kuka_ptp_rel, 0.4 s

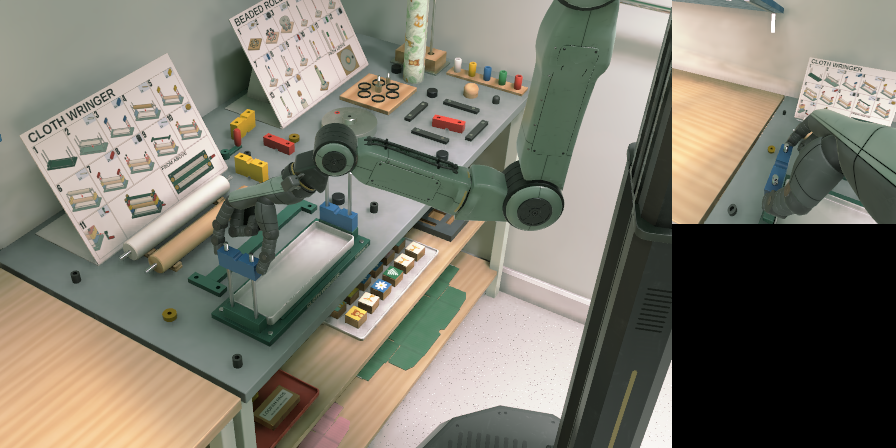R joints -10 -3 113 1 -66 40, 581 134 174, 15 44 -89, 93 -36 -2, 52, tips 20 8 149, 19 103 150, 8 54 76, -13 52 67. Torso joints 782. Base. Camera 171 1189 1119, 17 -77 -62, -98 -22 0

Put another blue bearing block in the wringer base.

PTP_REL {A1 -0.08, A2 -1.25, A3 -8.55, A4 0.00, A5 9.79, A6 -0.04}
GRIP(36.9)
